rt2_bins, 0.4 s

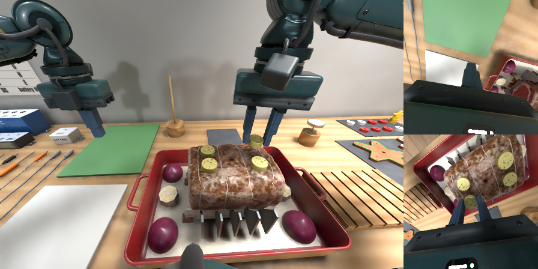R 329 -125 183, 0 1 -100, 26 96 1, 28. L 417 241 153, -1 1 -100, 3 -100 -1, 0. Base. Head -3 34. Camera 118 -5 340, 82 -5 -56, -5 -100 0

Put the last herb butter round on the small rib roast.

0 129 129 113 126 128 128 193 128 128 128 128 128 128 255 128 128 128 128 128
